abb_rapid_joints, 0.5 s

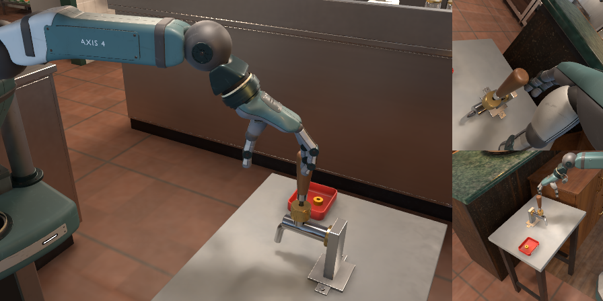R joints -30 22 71 50 0, 597 331 1085, 0 0 -100, 86 50 0, 85, tips 15 -4 124, 24 96 126, 7 97 125. Torso joints 487. Camera 968 -239 1490, -57 66 -49, 76 65 -1
MoveAbsJ [-30.3,21.8,70.7,50.5,0.2], vmax, fine, tool0;
g_MoveTo 85.4;
Set_thumb [15.3,-3.8,124.4];
Set_index [24.0,96.0,125.6];
Set_middle [6.7,97.3,125.0];
Set_torso [486.6];

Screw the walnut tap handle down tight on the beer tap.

MoveAbsJ [-33.0,27.9,61.4,53.8,0.2], vmax, fine, tool0;
g_MoveTo 85.9;
Set_thumb [15.3,-2.8,124.3];
Set_index [23.5,97.3,125.2];
Set_middle [6.7,97.1,125.0];
